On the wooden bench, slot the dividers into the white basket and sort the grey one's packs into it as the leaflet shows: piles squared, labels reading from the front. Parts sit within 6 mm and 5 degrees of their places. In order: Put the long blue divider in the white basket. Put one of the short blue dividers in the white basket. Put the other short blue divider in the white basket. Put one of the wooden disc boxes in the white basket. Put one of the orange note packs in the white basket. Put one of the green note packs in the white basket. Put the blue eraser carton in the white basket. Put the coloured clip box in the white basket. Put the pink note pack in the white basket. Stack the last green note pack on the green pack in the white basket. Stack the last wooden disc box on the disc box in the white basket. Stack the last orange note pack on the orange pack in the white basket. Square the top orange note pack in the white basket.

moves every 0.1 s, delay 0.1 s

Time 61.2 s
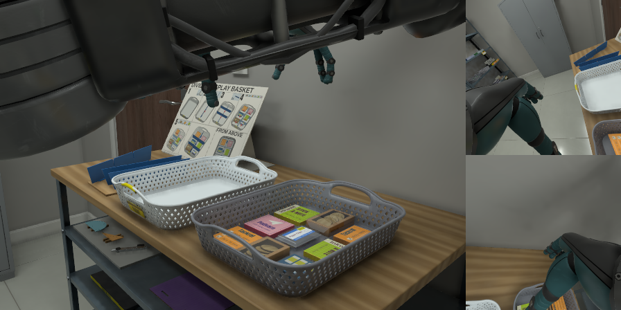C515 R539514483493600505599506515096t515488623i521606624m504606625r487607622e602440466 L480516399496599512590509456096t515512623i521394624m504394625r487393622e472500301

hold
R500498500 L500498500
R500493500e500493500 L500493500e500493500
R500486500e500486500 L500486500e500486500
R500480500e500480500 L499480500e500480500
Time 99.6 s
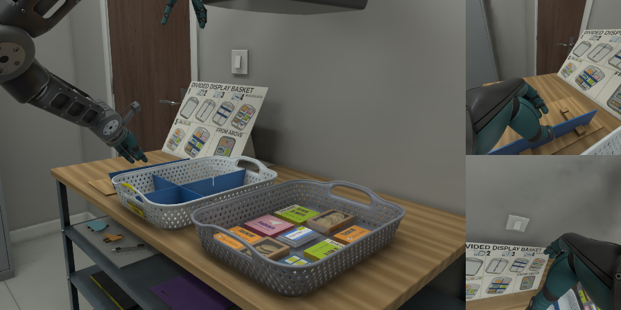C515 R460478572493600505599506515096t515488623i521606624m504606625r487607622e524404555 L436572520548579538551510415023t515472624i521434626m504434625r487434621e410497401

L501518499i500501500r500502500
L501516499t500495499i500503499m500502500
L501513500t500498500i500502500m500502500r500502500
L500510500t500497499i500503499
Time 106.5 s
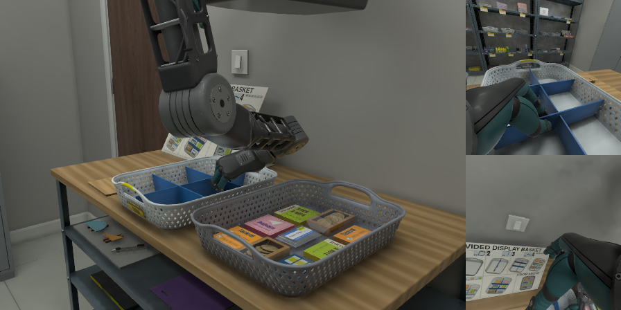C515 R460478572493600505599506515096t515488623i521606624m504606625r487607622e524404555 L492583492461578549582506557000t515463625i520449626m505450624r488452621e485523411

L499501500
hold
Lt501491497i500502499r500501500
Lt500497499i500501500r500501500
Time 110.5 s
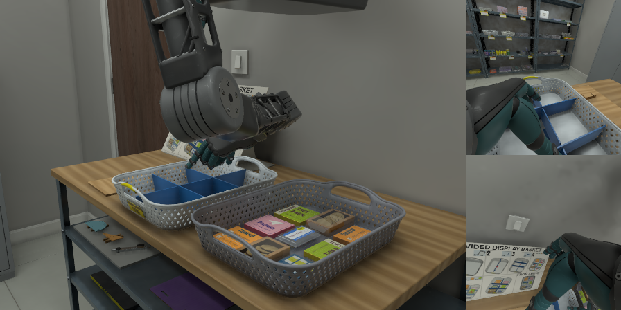C515 R460478572493600505599506515096t515488623i521606624m504606625r487607622e524404555 L486567487461578549582506557071t515512623i515395624m506457575r490460566e489520397

L516500489495510498500
L520500487494513498500t500499500i500503501
L523500486494515498500t500498501i500501501
L525500484493516498500t500497501i500503501
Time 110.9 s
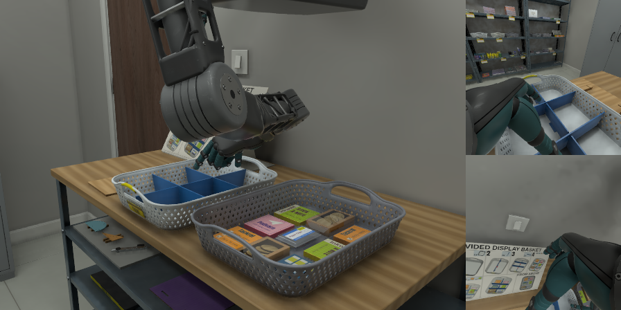C515 R460478572493600505599506515096t515488623i521606624m504606625r487607622e524404555 L494567482471583548590507543068t515510624i516397625m506457575r490460566e489518390

L526500484492517497500i500502501
L526500484492517497500t500497500
L526500484492517497500t500494501i500502500m500500499
L526500483492517498500t499497500i499502500
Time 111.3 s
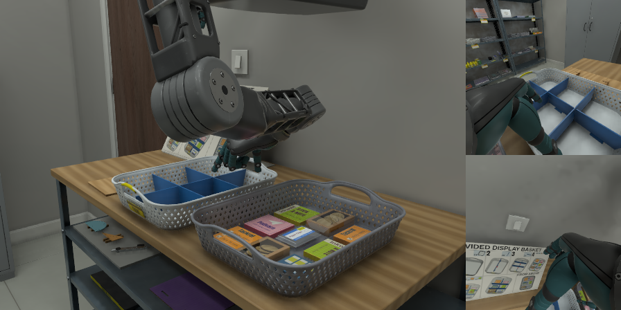C515 R460478572493600505599506515096t515488623i521606624m504606625r487607622e524404555 L506567476486589544598507518063t515506625i516400626m506457575r490460566e487517384

L527500484492517498500t500497501i500503501e493498491
L527500485492517497500t500499500i500501500
L526500485492517498500t500497500i500504500
L526500484492517500500t500499499i500501499m500500501
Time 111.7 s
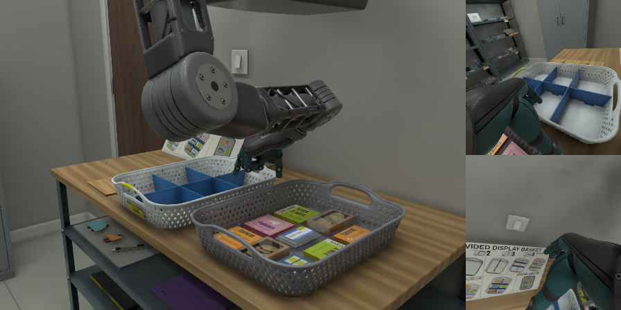C515 R460478572493600505599506515096t515488623i521606624m504606625r487607622e524404555 L518567469499594535600504492057t515503625i515404627m506457574r490460566e485516380

L528501484492517502500t500499499i500496498
L528501485493517503500t500498500i500494498
L528500485493517503500t500498500
L527500484492517503500t500497500i500501498e503500501
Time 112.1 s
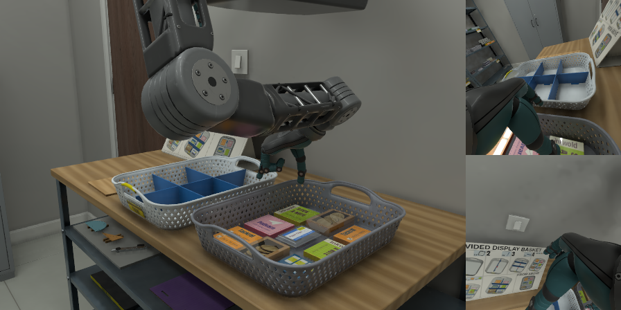C515 R460478572493600505599506515096t515488623i521606624m504606625r487607622e524404555 L530568462503597524594505467053t515500625i515407627m506457575r490460566e486515378

L528500485492517503500t500497500i500495499m500500499
L528501485492517503500t500497500i500496498
L528501484492517502500i500500499
L527501484492516502500t500498500i500508499
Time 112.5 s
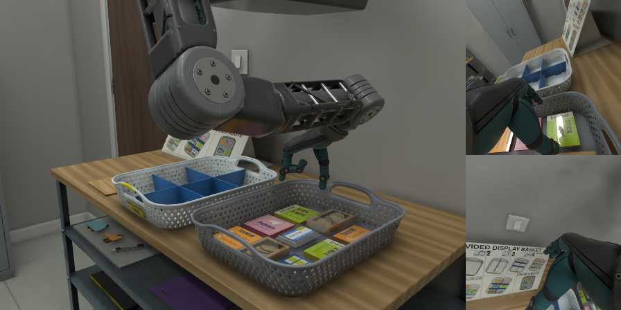C515 R460478572493600505599506515096t515488623i521606624m504606625r487607622e524404555 L542568455503599512583504444052t515497625i515403626m506457574r490460566e489514379

L525503486493515503500t500496500i500502500
L524506488494514503500t500498500i500502500m500500501
L517510491496510502500t500498500i500503500
L510512494497506500500t500494500i500509500m500500498r500500498
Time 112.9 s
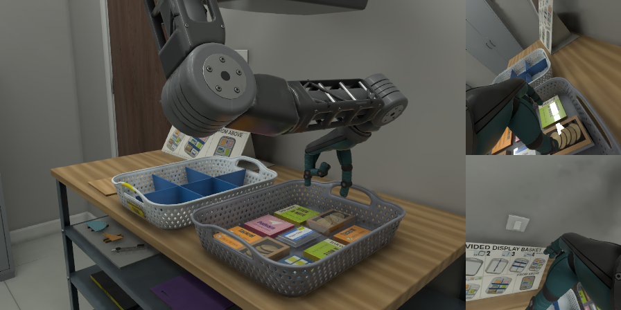C515 R460478572493600505599506515096t515488623i521606624m504606625r487607622e524404555 L552570449500600502569501427047t515494624i515408626m506457574r490460566e493514380

L504509497t500499500i499500500m501500500r500500501
Lt500502500i500499500r500500501
L500500500500500500500m500500501r500500501
hold
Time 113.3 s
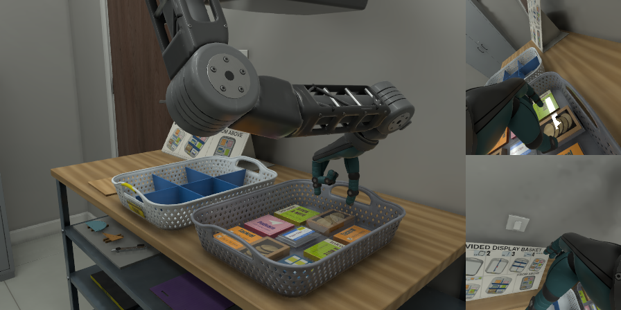C515 R460478572493600505599506515096t515488623i521606624m504606625r487607622e524404555 L554573448500600500566500425044t516493625i515411626m507457574r490460566e493514380

L500501500
L500507501
L500514503e498504507
L499517503
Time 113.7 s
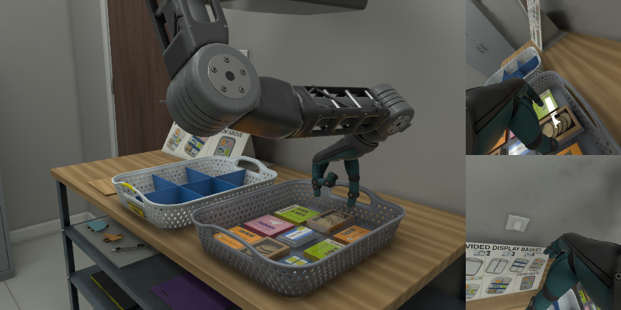C515 R460478572493600505599506515096t515488623i521606624m504606625r487607622e524404555 L554575448500600500566500425045t515494625i515411626m506457574r490460566e493514381

L499517502
L500516501
L500514501
L500513501
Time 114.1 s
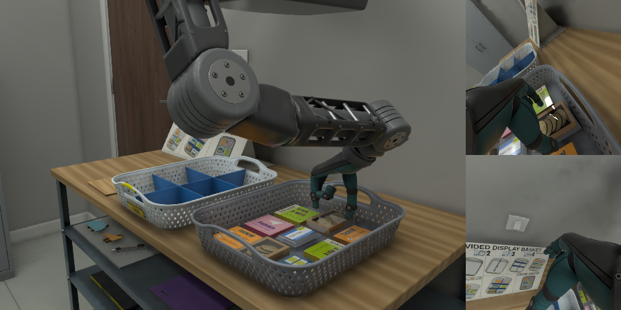C515 R460478572493600505599506515096t515488623i521606624m504606625r487607622e524404555 L554582449500600500566500425045t515494625i515411626m506457574r490460566e493515384

L500512500
L500507499
hold
hold
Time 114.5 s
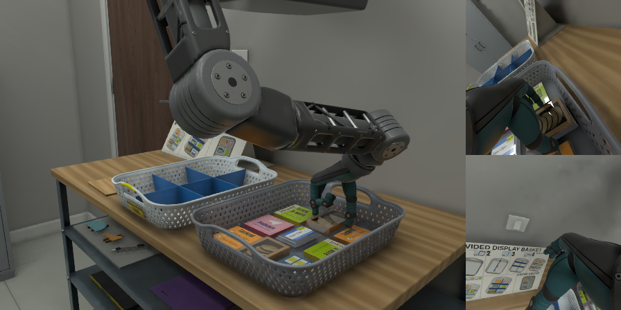C515 R460478572493600505599506515096t515488623i521606624m504606625r487607622e524404555 L554585449500600500566500425045t515494625i515411626m506457574r490460566e493515385

Lt500496500i500504500
hold
Lt500496500i500504500
Lt500496500i500505500
hold
Lt500496500i500505500
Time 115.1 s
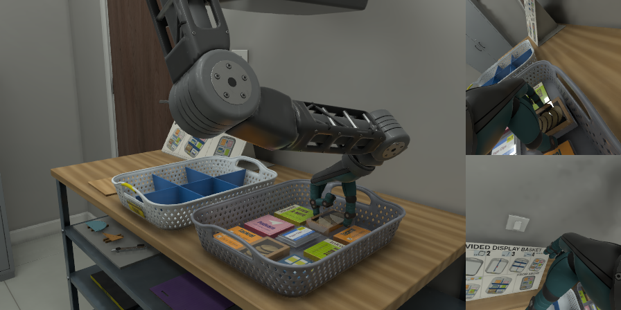C515 R460478572493600505599506515096t515488623i521606624m504606625r487607622e524404555 L554585449500600500566500425038t515489625i515415625m506457574r490460566e493515384

Lt500497500i500505500
Lt500499500i500502500
Lt500494500i501508500m500500499r500500499
Lt500488499i501513499m500500497r500500497
Lt500486499i501515499
Lt501485498i501516498m500500497r500500497
Lm500500497r500500497
Lm500500497
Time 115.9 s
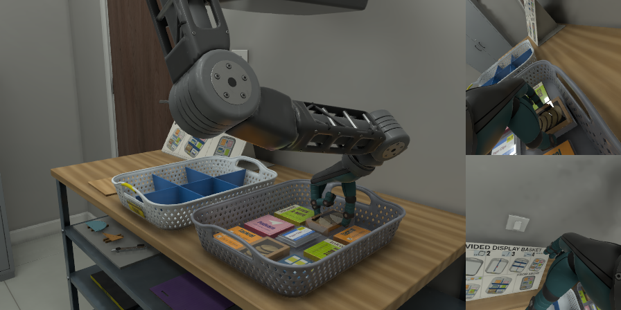C515 R460478572493600505599506515096t515488623i521606624m504606625r487607622e524404555 L554586449500600500566500425035t515487624i515418625m506457571r490460563e493516384

Li501515499m500500497r500500497
L500499500
L500492500m500500497r500499497
L500483500
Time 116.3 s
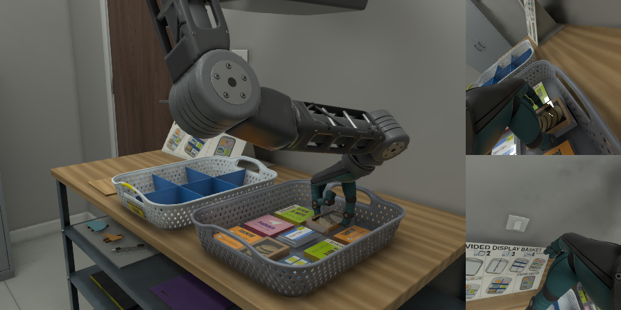C515 R460478572493600505599506515096t515488623i521606624m504606625r487607622e524404555 L554585449500600500566500425035t515487624i515418625m506457567r490460559e493516384

L500471500m500500497r500499498
L499462501500501500500
L491459504500504500500e488500492
L480464507500508500500m500499499r500499499e476503493
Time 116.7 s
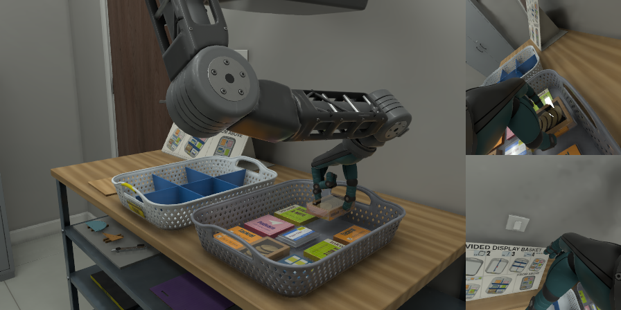C515 R460478572493600505599506515096t515488623i521606624m504606625r487607622e524404555 L554574449500600500566500425035t515487624i515418625m506456564r490458557e493514381

L468477511500513500500e463505495
L461491513500517500500
L456498515500519501500
L456500515500519500500
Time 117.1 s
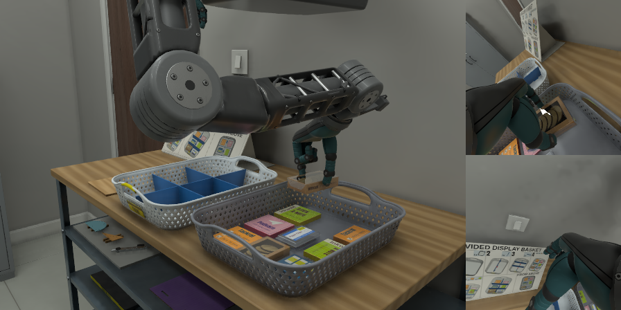C515 R460478572493600505599506515096t515488623i521606624m504606625r487607622e524404555 L540564453500600500548499412036t515487624i515418625m506456563r490457556e473516378

L456500515500518500500
L456500515501518500500e445495505
L456499515501518500500e444491507
L456499515500518500500e445486507
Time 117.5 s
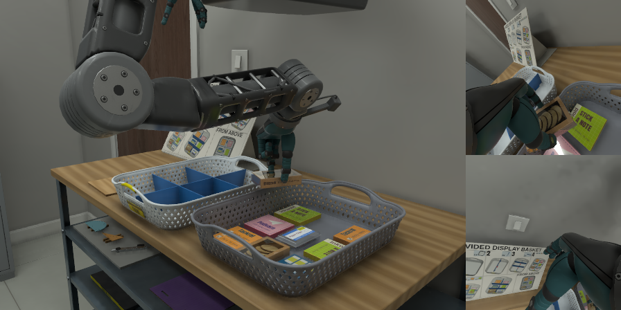C515 R460478572493600505599506515096t515488623i521606624m504606625r487607622e524404555 L521564459500600500522500403036t515487624i515418625m506456563r490457556e449514379

L457499515500518500500e447482507
L457500515500519500500
L456500515500519500500
L456499515500518499500
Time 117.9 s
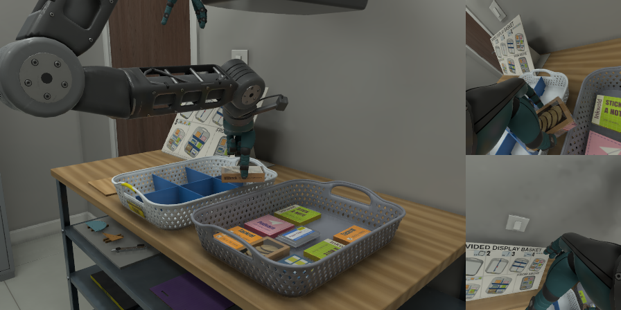C515 R460478572493600505599506515096t515488623i521606624m504606625r487607622e524404555 L502564465500600500495500400036t515487624i515418625m506456563r490457556e427505382

L456499515500518499500
L457500514499518500500
L457500514499518500500
L457500514500518499500e467465515
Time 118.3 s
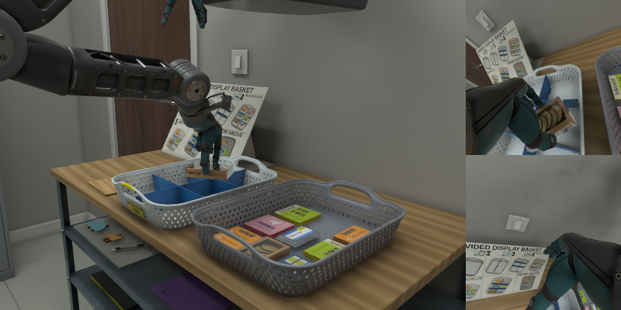C515 R460478572493600505599506515096t515488623i521606624m504606625r487607622e524404555 L483564471499600500468500405036t515487624i515418625m506456563r490457556e411492385

L456500514500519499500
L456500515499519499500
L458499515499518499500
L459500514500518499500
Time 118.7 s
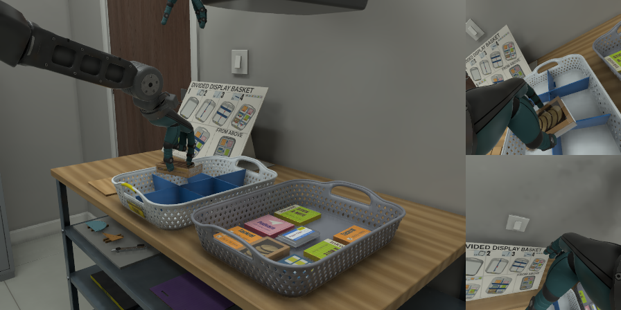C515 R460478572493600505599506515096t515488623i521606624m504606625r487607622e524404555 L467564476500600500446500416036t515487624i515418625m506456563r490457556e401480391

L461504513500517500500
L466509512500514500500
L479514508500510499500
L490516503e498500514
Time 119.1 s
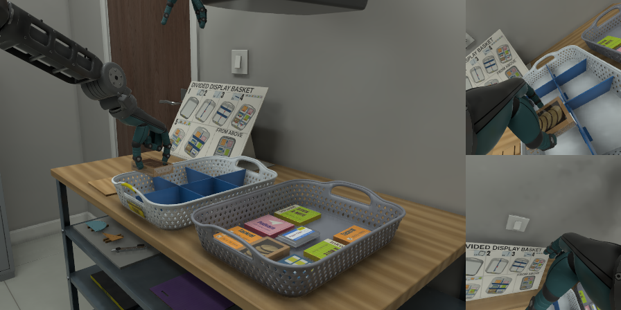C515 R460478572493600505599506515096t515488623i521606624m504606625r487607622e524404555 L450566482500600500428500431036t515487624i515418625m506456563r490457556e394470399

L497511500499502500500e499501508
hold
hold
hold
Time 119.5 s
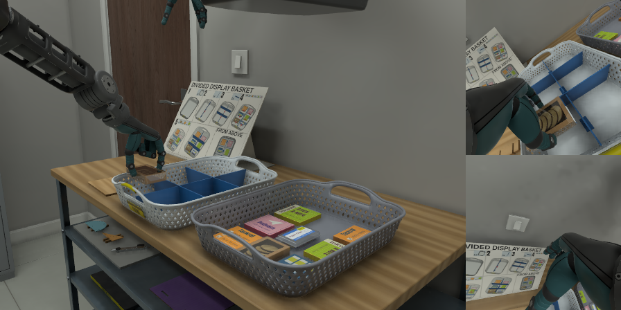C515 R460478572493600505599506515096t515488623i521606624m504606625r487607622e524404555 L447570482500600500424500435035t515487624i515418625m506456563r490457556e394470403

L500507498
L500515497
L500524498500501500500
L501529499
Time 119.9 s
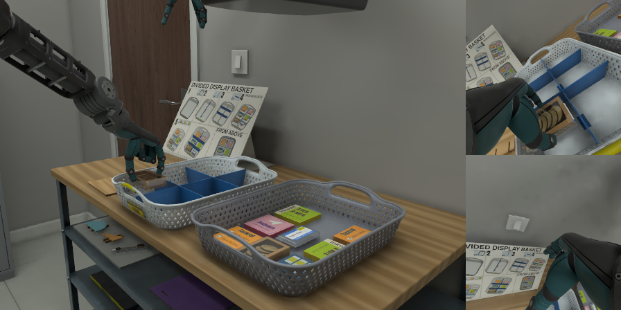C515 R460478572493600505599506515096t515488623i521606624m504606625r487607622e524404555 L447574482500600500424500435035t515487624i515418625m506456563r490457556e394471403

L500526500
L500520499
L499514500
L500510500t499489499i501512499
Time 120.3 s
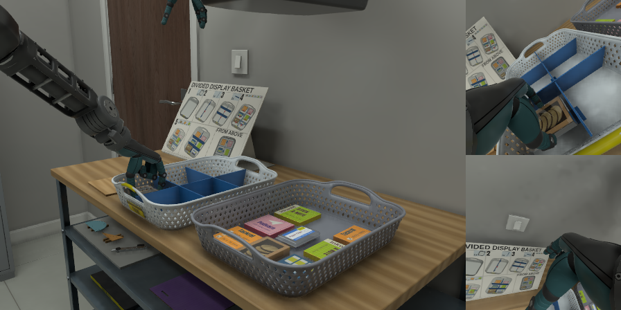C515 R460478572493600505599506515096t515488623i521606624m504606625r487607622e524404555 L447585481500600500424500435035t515487624i515418625m506456563r490457556e396478407

L500505500t500496500i501504500
Lt500501500i500499500
Lt501503500i500497500
Lt501503500i500496500
Lt500502500
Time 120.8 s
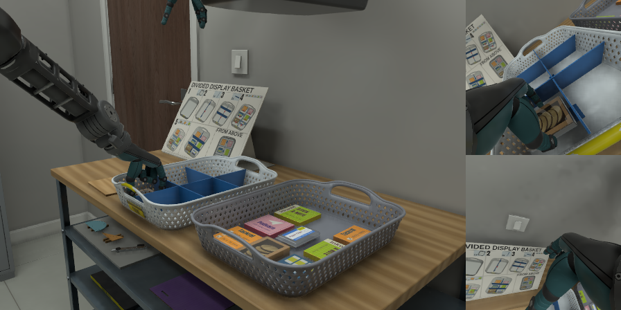C515 R460478572493600505599506515096t515488623i521606624m504606625r487607622e524404555 L447587481500600500424500435040t516490624i515414625m506456563r490457556e397478408

Lt500502500i500499500m500501502r500501502
Lm500501506r500501505
Lr500501505
Lm500500506r500501506
Lm500500505r500501505
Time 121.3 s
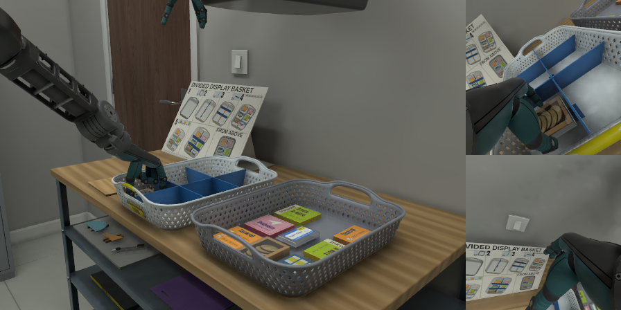C515 R460478572493600505599506515096t515488623i521606624m504606625r487607622e524404555 L447587481500600500424500435042t516492624i515413625m506457569r490459562e397478408

Lm500500504r500501504
Lm500500503
L500499500
L500491500
L500482500
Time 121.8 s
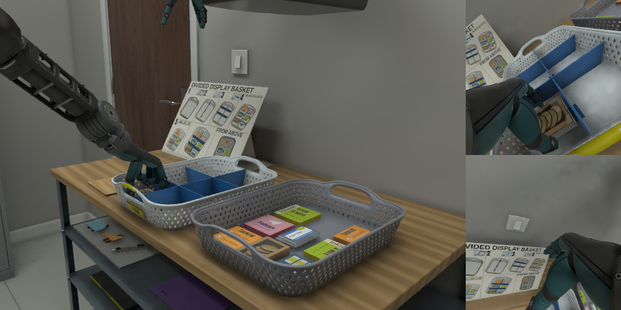C515 R460478572493600505599506515096t515488623i521606624m504606625r487607622e524404555 L447586481500600500424500435042t516492624i515413625m506457574r490460566e397478408

L502470499e493483491
L507462497t499501500e493480488
L522467490
L537477483t499502500i500499500
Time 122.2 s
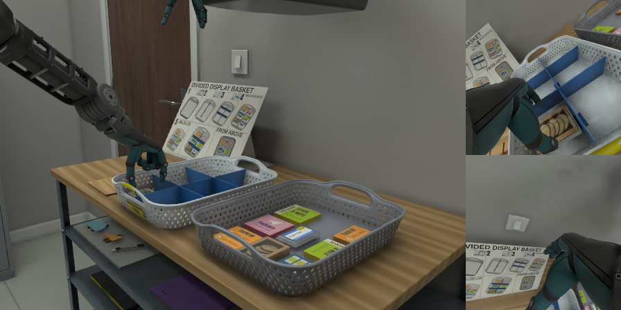C515 R460478572493600505599506515096t515488623i521606624m504606625r487607622e524404555 L449573480500600500424500435042t515493624i515413625m506457574r490460566e394471402

L548489479t500502500
L550497478500499500500t500502500i500498500
L551500478
L550500478t500502500i500498500
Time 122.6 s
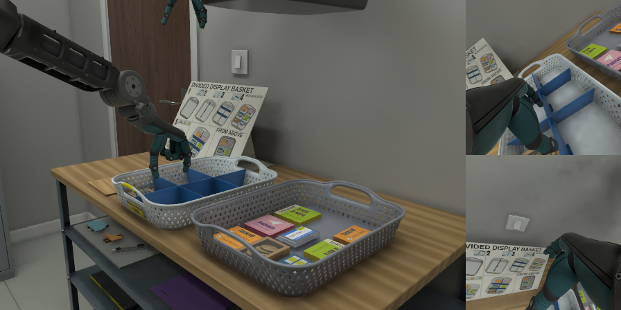C515 R460478572493600505599506515096t515488623i521606624m504606625r487607622e524404555 L470569472500600500424500435045t515495624i515412625m506457574r490460566e399479397

L549500478
L550501477t500502500i500498500
L551501477
L551500478t500502500i500498500
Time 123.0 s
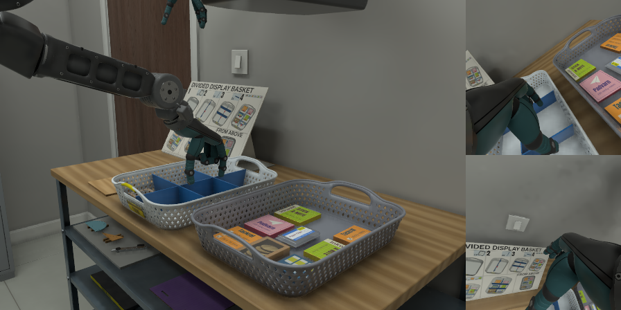C515 R460478572493600505599506515096t515488623i521606624m504606625r487607622e524404555 L489569464500600500424500435048t515496624i515410625m506457574r490460566e405488394

L550500478
L550501477t500502500i500498500
L550501477
L551500477t500502500i500498500e534526496
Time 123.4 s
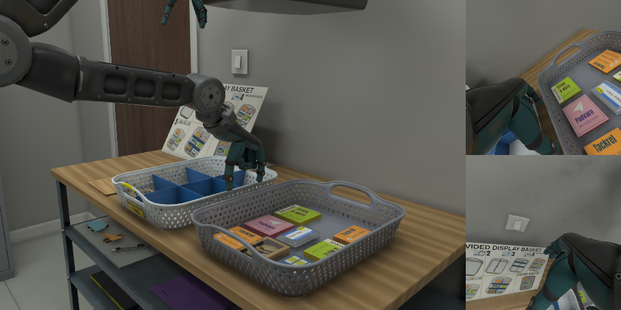C515 R460478572493600505599506515096t515488623i521606624m504606625r487607622e524404555 L513569453500600500424500434051t515498625i515408625m506457574r490460566e420503390

L551500477e536524496
L550500477t500502500i500498500e538522494
L550501476e540519493
L550501477t500502500i500498500e542517493
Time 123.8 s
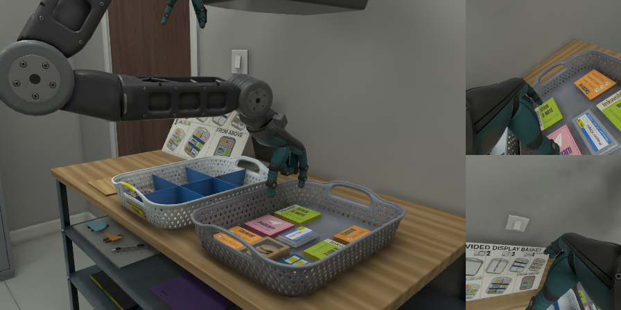C515 R460478572493600505599506515096t515488623i521606624m504606625r487607622e524404555 L535569444500600500425500434054t515500625i515406625m506457574r490460566e436513388

L551500477500500500500e543514493
L550501478t500502500e543512494
L544507480e538508495
L536514484500499500500e532506497
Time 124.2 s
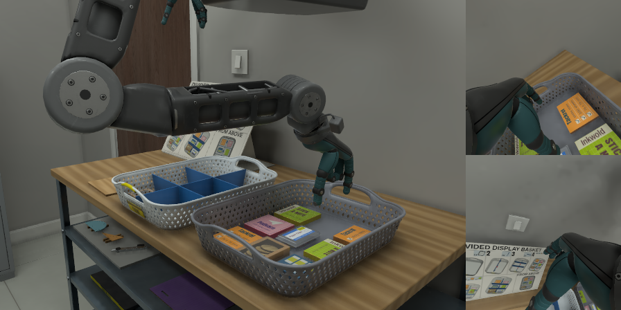C515 R460478572493600505599506515096t515488623i521606624m504606625r487607622e524404555 L554569436500600500425500434057t515502624i515404625m506457574r490460566e450517386

L522518489
L510518495
L501512499
hold
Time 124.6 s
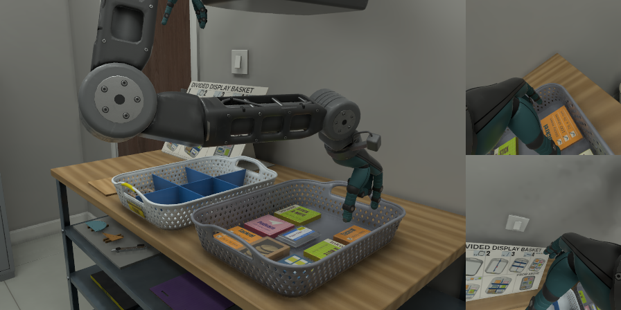C515 R460478572493600505599506515096t515488623i521606624m504606625r487607622e524404555 L564576431500600500425500434057t515503624i515404625m506457574r490460566e460519385

L500501500
hold
L500501500
L501506500
